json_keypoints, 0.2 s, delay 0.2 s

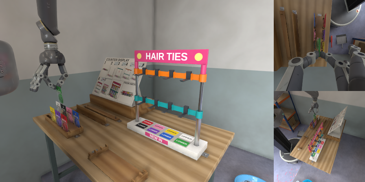R 587 256 213, -8 -6 -100, -88 48 4, 0, tips 0 -11 175, 30 100 175, 0 9 178, -30 97 175. Base. Camera -41 -343 375, 93 26 -25, 26 -96 -1
{"arm": {"points": [596.0, 263.0, 332.2, 595.3, 251.4, 212.3, 577.8, 261.0, 213.2], "thumb": [0.0, -11.0, 175.3], "index": [30.3, 99.6, 174.8], "middle": [0.0, 8.5, 177.7], "ring": [-30.3, 97.2, 175.2]}, "base": [0.0, 0.0, 0.000]}

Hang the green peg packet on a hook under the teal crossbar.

{"arm": {"points": [567.3, 168.4, 322.0, 574.6, 150.6, 203.1, 557.1, 160.2, 202.3], "thumb": [0.0, -1.0, 170.5], "index": [30.3, 98.8, 175.3], "middle": [0.0, -8.2, 169.1], "ring": [-30.3, 94.7, 176.0]}}
